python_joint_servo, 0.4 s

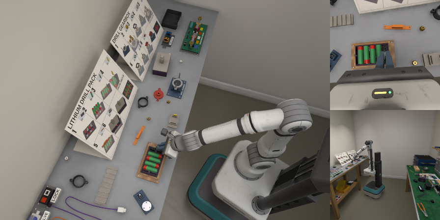R joints -37 1 128 -32 20 45, 464 257 77, 54 19 -82, 33 -95 0, 5. Torso joints 358. Camera 248 608 1187, 25 -42 -88, -81 -58 5
arm.servo_j([-0.649, 0.022, 2.239, -0.556, 0.345, 0.794])
arm.gripper.move(0.005)
torso.move(0.358)

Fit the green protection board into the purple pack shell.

arm.servo_j([-0.648, 0.059, 2.273, -0.680, 0.286, 0.923])
arm.gripper.move(0.000)
